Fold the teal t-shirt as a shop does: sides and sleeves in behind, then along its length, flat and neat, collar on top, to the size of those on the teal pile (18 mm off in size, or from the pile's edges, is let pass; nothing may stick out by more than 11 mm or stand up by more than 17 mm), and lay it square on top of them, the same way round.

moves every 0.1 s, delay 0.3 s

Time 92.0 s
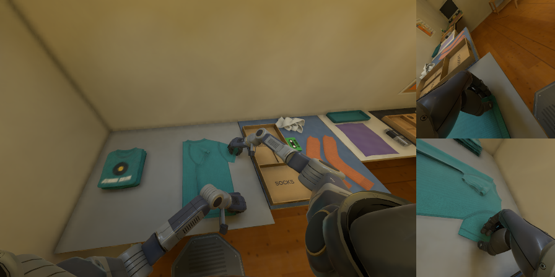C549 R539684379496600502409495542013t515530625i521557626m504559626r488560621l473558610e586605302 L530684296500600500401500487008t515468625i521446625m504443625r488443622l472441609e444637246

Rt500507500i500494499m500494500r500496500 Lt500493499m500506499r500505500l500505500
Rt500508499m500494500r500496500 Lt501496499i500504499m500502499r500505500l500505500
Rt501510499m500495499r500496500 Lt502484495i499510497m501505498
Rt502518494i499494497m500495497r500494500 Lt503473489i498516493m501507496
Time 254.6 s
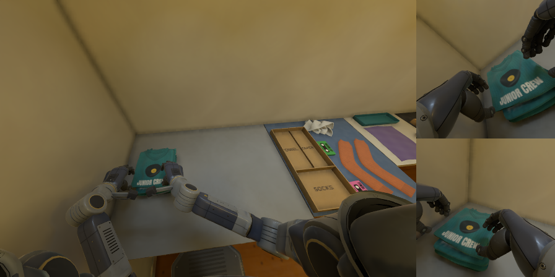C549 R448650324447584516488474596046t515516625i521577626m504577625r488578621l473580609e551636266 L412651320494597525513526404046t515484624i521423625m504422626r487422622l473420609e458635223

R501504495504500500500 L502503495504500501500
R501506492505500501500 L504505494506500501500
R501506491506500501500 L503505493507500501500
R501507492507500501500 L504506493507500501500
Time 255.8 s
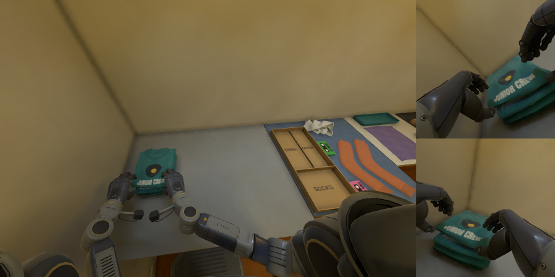C548 R449658319445574537489449585046t515516625i521577626m504577625r488577621l473580609e554637251 L414657315490586550511551415046t515484624i521423625m504422626r487422622l473420609e463626204

R501508499506500501500 L500508499506500501500
R501507500506500501500 L501507499505500501500
R501506500506500501500 L501506500505500501500
R500505500505500501500 L501506500505500501500
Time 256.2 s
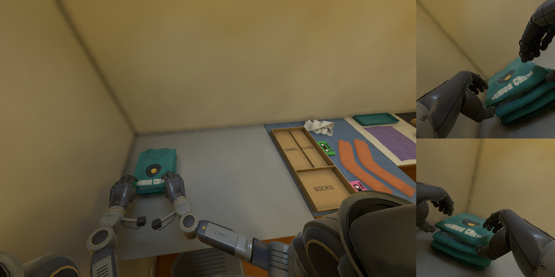C548 R449661318444569545490440579046t515516625i521577626m504577625r488577621l473580609e555637250 L414661315489580559510560421046t515484624i521423625m504422626r487422622l473420609e462625201

R500504499504500500500 L500505501505500500500
R500503499503500500500 L500503501504500500500
hold
hold
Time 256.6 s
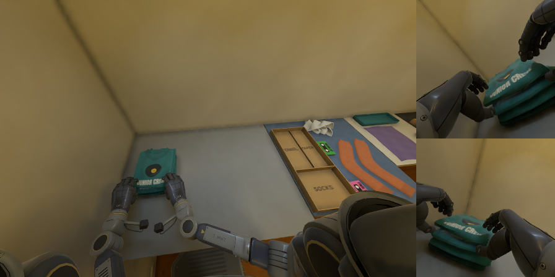C548 R448664319443565550490434575046t515516625i521577626m504577625r488577621l473580609e554637251 L414664316488575565510566425046t515484624i521423625m504422626r487422622l473420609e465625203

R501499500
R501500502 L501499501
R500500504 L500499504
R500500505 L500499505
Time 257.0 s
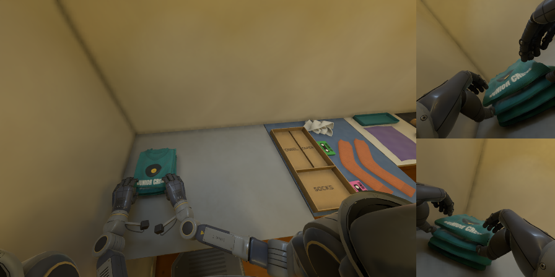C548 R448664319443564551490433574046t515516625i521577626m504577625r488577621l473580609e554637251 L414664316488574566510567426046t515484624i521423625m504422626r487422622l473420609e466626204

R499500505 L500500506
R499500506 L500500507
R499499506 L500500507
R499500507 L500500507
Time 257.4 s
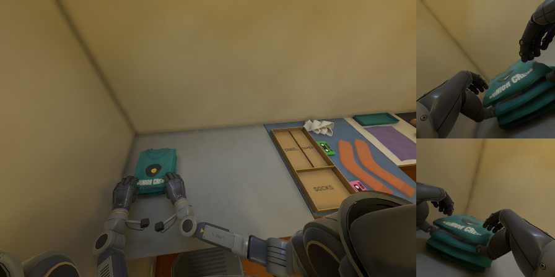C548 R448664321443564551490433574046t515516625i521577626m504577625r488577621l473580609e554637253 L413664318488574566510567426046t515484624i521423625m504422626r487422622l473420609e464627205

R500500507 L499500507
R500499506 L499500507t501499500e493503503
R500499506 L500500506t501498500
R499500505 L500499505
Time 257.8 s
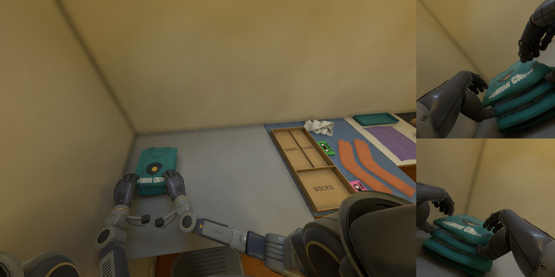C548 R447664324443565551490433574046t515516625i521577626m504577625r488577621l473580609e553637256 L413664321488574566510567426047t515485624i521423625m504422626r487422622l473420609e463628207

R499500504 L500499505
hold
hold
hold
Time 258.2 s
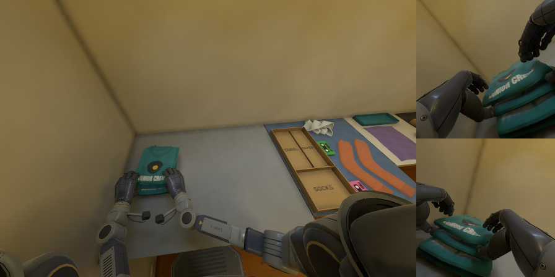C548 R447664327443565551490433574046t515516625i521577626m504577625r488577621l473580609e553637258 L413664324488574566510567426046t515484624i521423625m504422626r487422622l473420609e461629208

Lt501499501
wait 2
R501498498 L501498499
R501496497 L502496498
R501496497 L502495498t500500499
R501497497 L501495498t499501499
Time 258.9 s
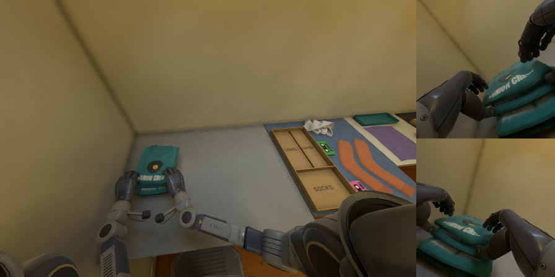C548 R447664327443565551490433574046t515516625i521577626m504577625r488577621l473580609e553637258 L413664324488574566510567426045t515483625i521423625m504422626r487422622l473420609e460629208

R501497498 L501497499
L501499501
L502499504
L501499506
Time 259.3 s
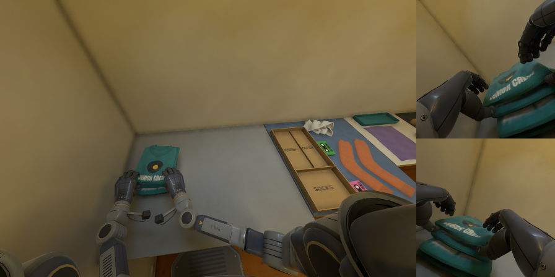C549 R447663326443565551490433574046t515516625i521577626m504577625r488577621l473580609e553637257 L413662324488574566510567426045t515483624i521423625m504422626r487422622l473420609e461629207

L501499507
L501499505
L501500503
hold
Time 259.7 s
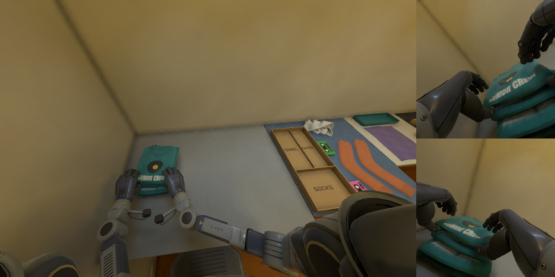C549 R447663326443565551490433574046t515516625i521577626m504577625r488577621l473580609e553637257 L413662326488574566510567426046t515484624i521423625m504422626r487422622l473420609e459630208

L500501499
L500502499
L501502499
L501503499
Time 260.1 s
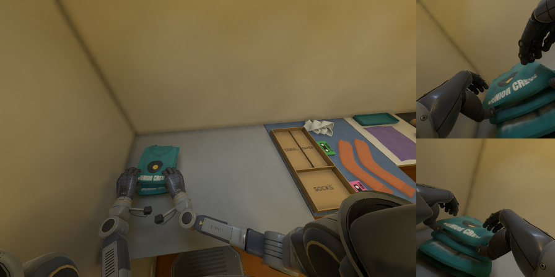C549 R447663326443565551490433574046t515516625i521577626m504577625r488577621l473580609e553637257 L414662327488574566510567426046t515484624i521423625m504422626r487422622l473420609e459630209

hold
hold
hold
R501500498 L501500498
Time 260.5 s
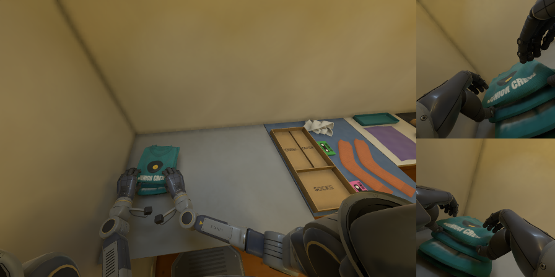C549 R447663326443565551490433574046t515516625i521577626m504577625r488577621l473580609e553637257 L414664327488574566510567426045t515483624i521423625m504422626r487422622l473420609e459630209

R501500497 L501500496
R502499497 L501499495
R502499497 L501499496
R502499497 L501499496
R501499497 L501500495
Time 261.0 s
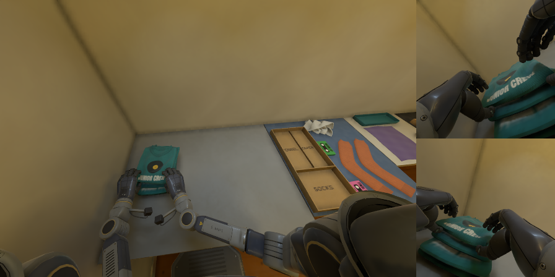C549 R447663325443564551490433574046t515516625i521577626m504577625r488577621l473580609e553637256 L414664326488574566510567426045t515483624i521423625m504422626r487422622l473420609e460630209

R501500497 L501500495
R502500497 L501499496t500502501
R502499497 L501499496
R501499497 L501500496
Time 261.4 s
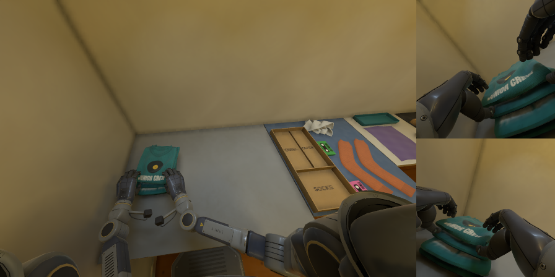C549 R448663324443565551490433574046t515516625i521577626m504577625r488577621l473580609e553637255 L414664325488574566510567426045t515483624i521423625m504422626r487422622l473420609e461629208

Lt500499500
hold
hold
hold
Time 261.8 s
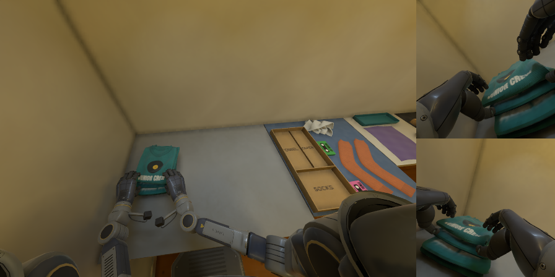C549 R448663324443565551490433574046t515516625i521577626m504577625r488577621l473580609e554637254 L414664323488574566510567426046t515484625i521423625m504422626r487422622l473420609e461629207

R500500500499500500500 L499497499498500500500
R500500501497500500500 L498496500497500500500
R499500501497500500500 L498496500497500500500
R499500501497500500500 L498497501497500500500
R499500502497500499500 L497498502497500500500
R499500504497500499500 L497499503498500500500
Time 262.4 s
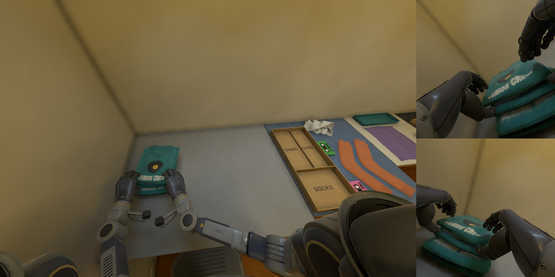C549 R448663324443566549490435576046t515516625i521577626m504577625r488577621l473580609e553637255 L413663324488576564510565424046t515484625i521423625m504422626r487422622l473420609e459629207

R499501504498500500500 L497500505498500500500
R500501504498500500500 L497501506497500500500
R500500504498500500500 L498501506
R500499504498500500500 L499500506498500499500
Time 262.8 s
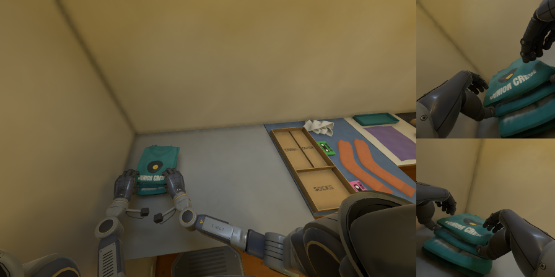C549 R447663325444569546490439578046t515516625i521577626m504577625r488577621l473580609e553637257 L412663325488579561510562422046t515484625i521423625m504422626r487422622l473420609e457630208

R500500504 L500499505
R500500504 L500499504
R500500503 L501500504
R500499503 L501499504
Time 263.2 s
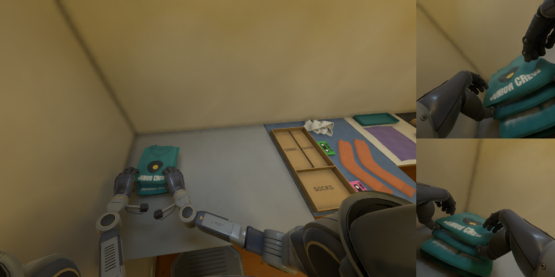C549 R447664327444570544490441580046t515516625i521577626m504577625r488577621l473580609e552637258 L411664328489581558511559420046t515484625i521423625m504422626r487422622l473420609e456631211

R500499503 L500499503
R501499503 L500500503
R501499502
hold
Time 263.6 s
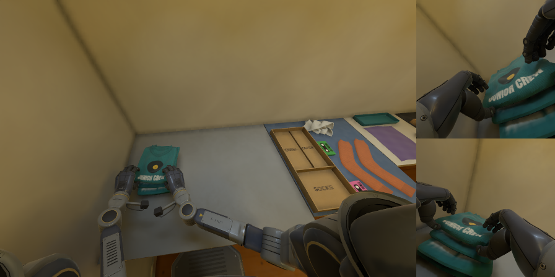C549 R446664329444570544489441580046t515516625i521577626m504577625r488577621l473580609e552637260 L411664330489581558511559420046t515484625i521423625m504422626r487422622l473420609e455632213

hold
L500499499
hold
hold
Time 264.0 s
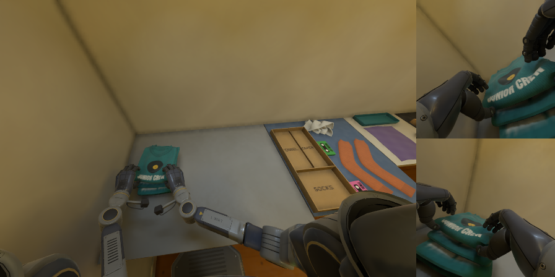C549 R446664330444570544489441580046t515516625i521577626m504577625r488577621l473580609e552637260 L411664331489581558511559420046t515484625i521423625m504422626r487422622l473420609e455632213

R501500496 L500498494502500501500
R501500492 L500497490503500501500
R502499491 L499498488503500500500
R502499492 L498498490503500500500
R501499494 L496499492502500500500
R501499496 L494500495502500500500e499499498
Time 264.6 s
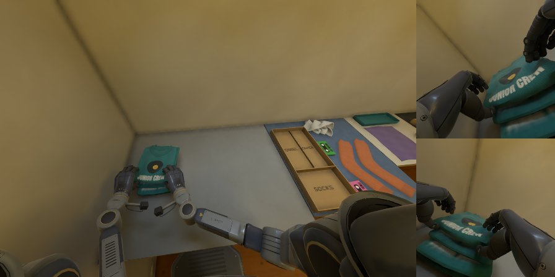C549 R447664328444570544490441580046t515516625i521577626m504577625r488577621l473580609e552637258 L410663328489579560510561421046t515484625i521423625m504422626r487422622l473420609e456631210

R501500498 L493501496503500501500
L492501495503500501500
L492500496503500500500
L494501497503500500500
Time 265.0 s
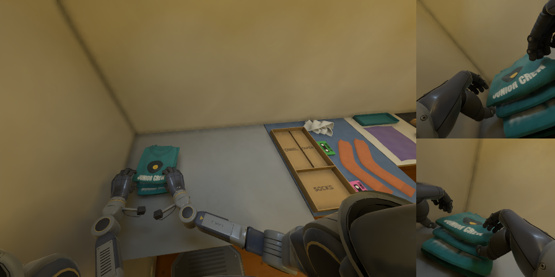C549 R447664326444570544490441580046t515516625i521577626m504577625r488577621l473580609e553637257 L408663325489577563510564424046t515484625i521423625m504422626r487422622l473420609e456631210

L497503498
L499506499502500500500
L500507501502500501500
L501507502502500501500
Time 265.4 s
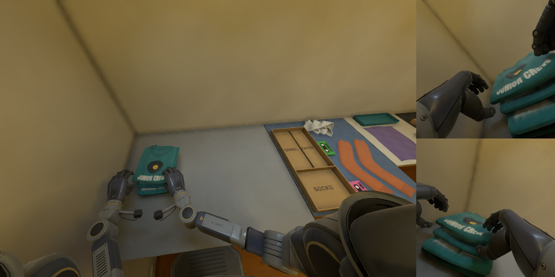C549 R447664326444570544490441580046t515516625i521577626m504577625r488577621l473580609e553637257 L405664324488574566510567426046t515484625i521423625m504422626r487422622l473420609e457631211

L501504502
L501502502501500500500
L501501503
L500501504
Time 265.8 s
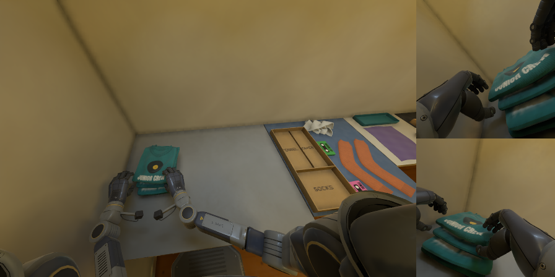C549 R447664326444570544490441580046t515516625i521577626m504577625r488577621l473580609e553637257 L404667325487572568509569428046t515484625i521423625m504422626r487422622l473420609e458632213

L500500506
L501499507
L501499507
L500499508
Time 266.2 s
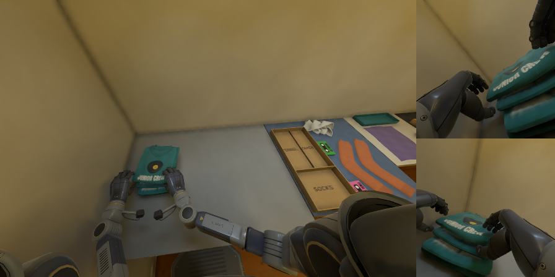C549 R447664326444570544490441580046t515516625i521577626m504577625r488577621l473580609e553637257 L404668327487572568509569429046t515484625i521423625m504422626r487422622l473420609e457633215

L500499509
L500499509
L501499506
L501499502
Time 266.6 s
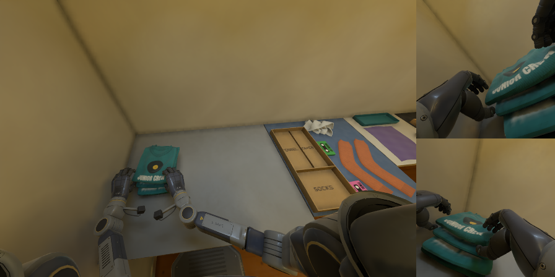C549 R447664326444570544490441580046t515516625i521577626m504577625r488577621l473580609e553637257 L404667331487572568509570429046t515484625i521423625m504422626r487422622l473420609e456634218

hold
hold
hold
hold
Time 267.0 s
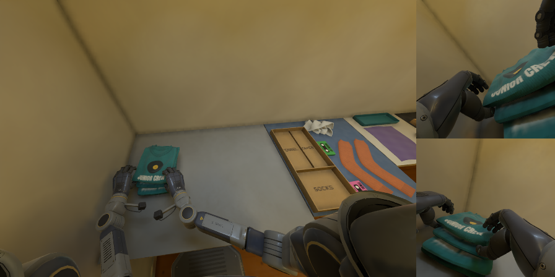C549 R447664326444570544490441580046t515516625i521577626m504577625r488577621l473580609e553637257 L404668333488572568509569429046t515484625i521423625m504422626r487422622l473420609e455634219

R505498498501500500500
R510497496502500500500
R512497496502500500500
R512498496502500500500
R512498498503500501500
R511499500
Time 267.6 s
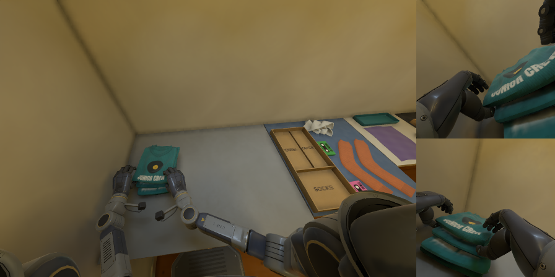C549 R450663325444569545489440579046t515516625i521577626m504577625r488577621l473580609e554637251 L404668333487572568509569429046t515484625i521423625m504422626r487422622l473420609e455634219

R511500500502500501500
R512500500503500500500e500498482
R513500501503500500500
R512501501502500501500
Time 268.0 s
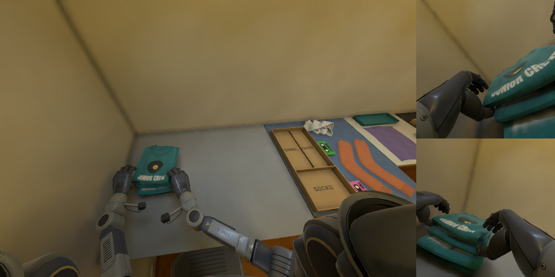C549 R454663325443568547490438577046t515516625i521577626m504577625r488577621l473580609e555636244 L404668333487572568509569429046t515484625i521423625m504422626r487422622l473420609e455634219

R510502501502500501500
R508503502502500500500
R505504502502500500500
R502505502502500500500
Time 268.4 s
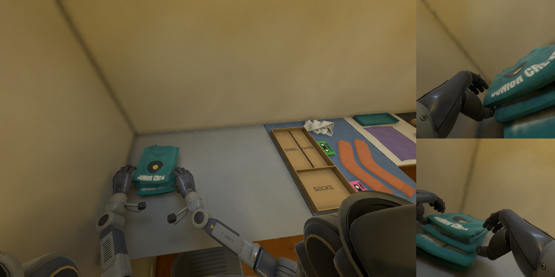C548 R459663326443565549490435575046t515516625i521577626m504577625r488577621l473580609e556635238 L404667334487572568509569429046t515484625i521423625m504422626r487422622l473420609e455634219

R500506503502500501500
R500507503502500501500
R501505504
R500503505501501500500
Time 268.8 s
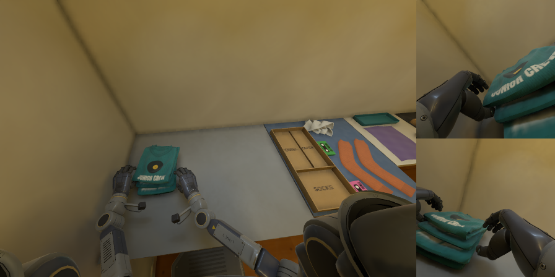C549 R461665327443564551490432573046t515516625i521577626m504577625r488577621l473580609e556636239 L404667333487572568509569429046t515484625i521423625m504422626r487422622l473420609e455634219

R499502506
R499501507501500500500
R500500509
R499500509
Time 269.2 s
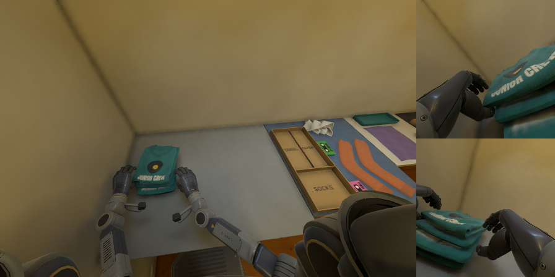C549 R461668330443563553491431572046t515516625i521577626m504577625r488577621l473580609e555636243 L404667333487572568509569429046t515484625i521423625m504422626r487422622l473420609e455634219

R499499508
R499499506
R499499503
R498499500
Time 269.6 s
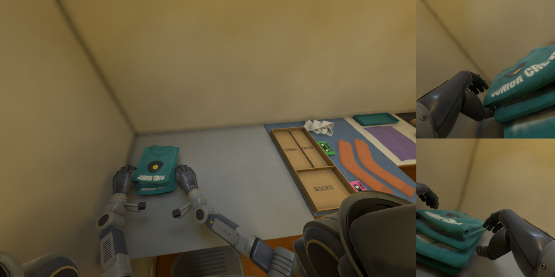C549 R460668334442562553491430571046t515516625i521577626m504577625r488577621l473580609e555637246 L404667333487572568509569429046t515484625i521423625m504422626r487422622l473420609e455634219

R498500499 L502500499
R498500499
R497499499 L503500499
R495499499
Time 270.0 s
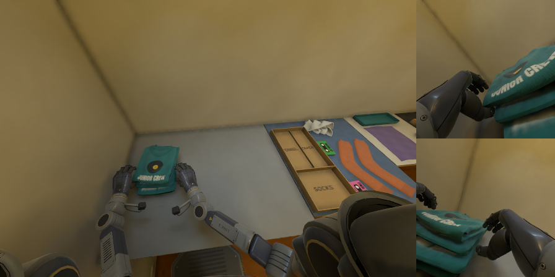C549 R459668335443562553491430571046t515516625i521577626m504577625r488577621l473580609e554637248 L404667333487572568509570429046t515484625i521423625m504422626r487422622l473420609e455634219

R495500498 L503499500t501500499
R495500498 L504499500t502501499
R496500498t503500500
Rt505500500 Lt504501500
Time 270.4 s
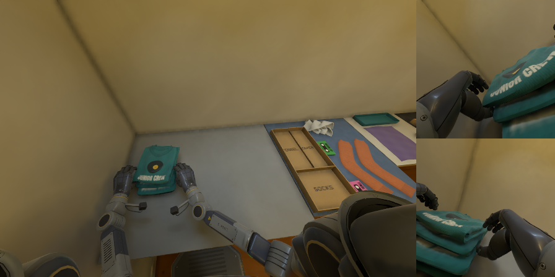C549 R457668335443562553491430571046t513516624i521577626m504577625r488577621l473580609e554637250 L405668333487572568509569429045t513483625i521423625m504422626r487422622l473420609e455634218

Rt506500500 Lt505500501
Rt507500500 Lt506500501
Rt507501500
Rt507501500 Lt506500500
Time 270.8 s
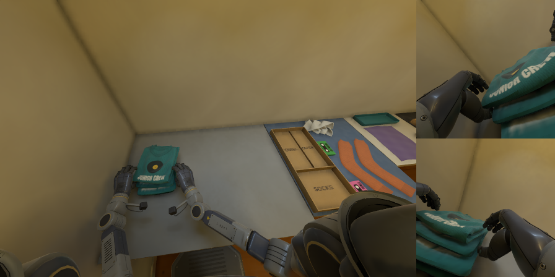C549 R456668335443562553491430571046t512516624i521577626m504577625r488577621l473580609e554637251 L405668333487572568509569429046t512484624i521423625m504422626r487422622l473420609e455634218

Lt506500500
Rt507502501 L503500499t507501500
L503500498
R499499498 L503500496
R500499497 L503499496
R500499496 L503499495
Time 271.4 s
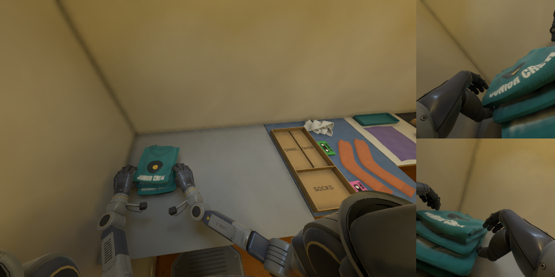C549 R456668335443562553491430571047t514515624i521577626m504577625r488577621l473580609e554637251 L405668333487572568509570429045t514483624i521423625m504422626r487422622l473420609e455634218

Rt506502500 L504500495
R499499497 L503500495
R500499497t506503499 L503500495t505501501
R500499497 L503500494
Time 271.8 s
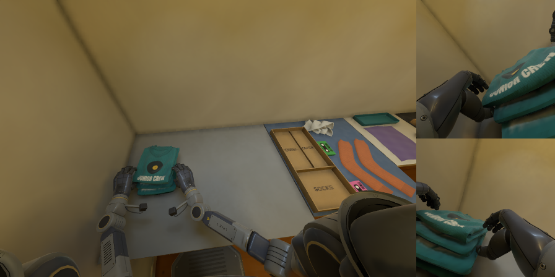C549 R457668334443562553490430571046t515516625i521577626m504577625r488577621l473580609e554637250 L405667332487572568509570429046t515483624i521423625m504422626r487422622l473420609e456633217

R500499497 L503500494
R500499496 L503500494t504502500
Rt504501500 L503500494
R500499497t503501500 L503500495
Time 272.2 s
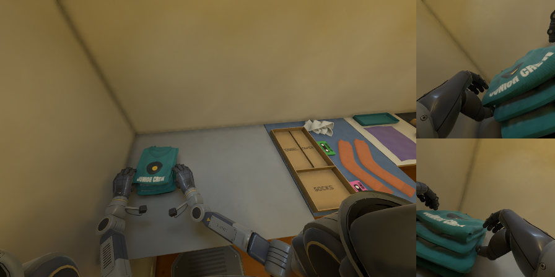C549 R457668334443562553491430571045t516517624i521577626m504577625r488577621l473580609e554637249 L406668330487572568509570429045t516483625i521423625m504422626r487422622l473420609e457633215

L503500495t503503500
R500499497 L503500495
Rt502500500 L502500495
R500498497 L502500495t502503500
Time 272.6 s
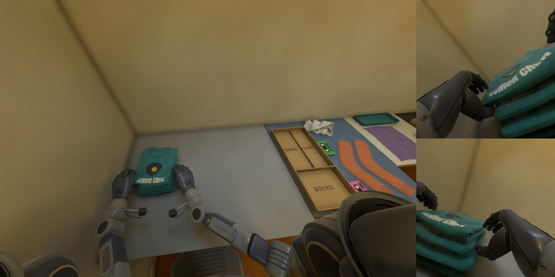C549 R457668333443562553491430571045t517517624i521577626m504577625r488577621l473580609e554637249 L406668328487572568509570429045t516483625i521423625m504422626r487422622l473420609e458632214

Rt501500501 L502500495
R500499498
hold
Lt501503500
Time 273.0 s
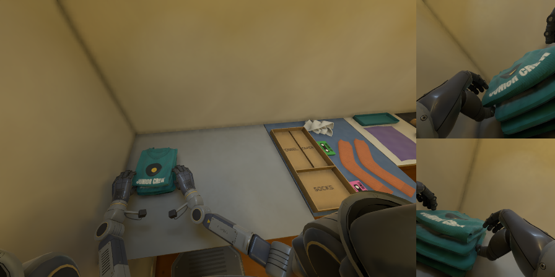C549 R457668332443562553491430571046t516517624i521577626m504577625r488577621l473580609e554637248 L407668326487572568509570429045t516483624i521423625m504422626r487422622l473420609e458632213

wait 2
Rt501502499 Lt500501500
R499499499 L502499499
R498500499
L502499499
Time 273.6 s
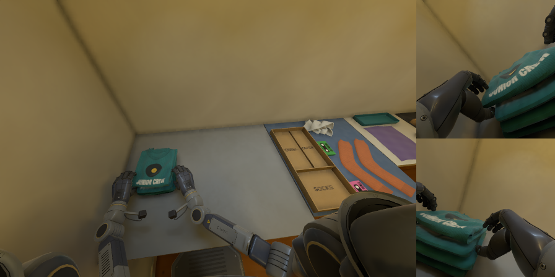C549 R457668332443562553491430571046t516516625i521577626m504577625r488577621l473580609e554637248 L407668326487572568509569429048t516485624i521423625m504422626r487422622l473420609e458632213

R499499499 L503500499t501500501
hold
L502499499
L502499499t503499500
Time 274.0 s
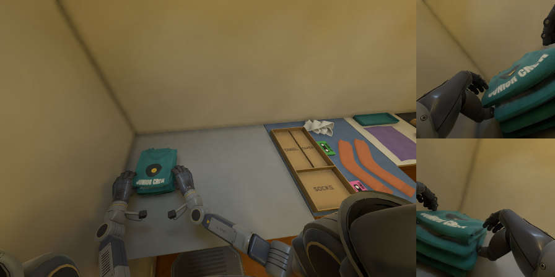C549 R456668332443562553491430571046t514516624i521577626m504577625r488577621l473580609e554637249 L407668326487572568509569429047t514485624i521423625m504422626r487422622l473420609e458631212

Rt504501500
R500499500 L502499498
Rt504501501 L502499497
R501499500 L502499497
R501500500 L502499497t504499500
R501500501t504502500 L502499496
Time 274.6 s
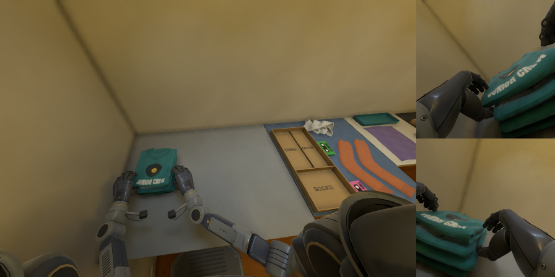C549 R456668332443562553491430571046t514516624i521577626m504577625r488577621l473580609e554637249 L408668325487572568509569429046t514484625i521423625m504422626r487422622l473420609e459631212

Rt504501500
Lt504499499
hold
Rt504500500
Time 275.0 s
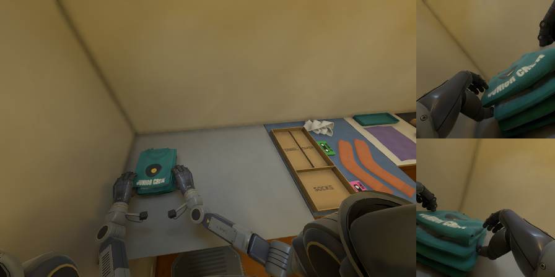C549 R456668333443562553491430571045t515517625i521577626m504577625r488577621l473580609e554637249 L408668324487572568509569429046t514484625i521423625m504422626r487422622l473420609e459631211

hold
R501499499 L500499499
R504500499 L498499499
R505500499 L497499499t503499501
R505500499t501500500 L497498499t501499501
R505499499t498499500 L498498499t499499501
R505499498t497499500 Lt498500500
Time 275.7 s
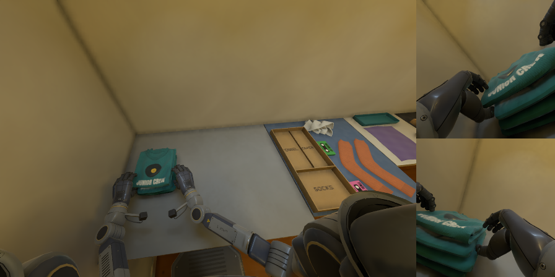C549 R457668332443562553491430571045t518517625i521577626m504577625r488577621l473580609e554637248 L408668324488572568509570429046t517484624i521423625m504422626r487422622l473420609e459631212

R504498495 L500498500t498500500
R504498493t498500500 L500497501
R504498491 L500497501t499500500
R504497489 L500497501
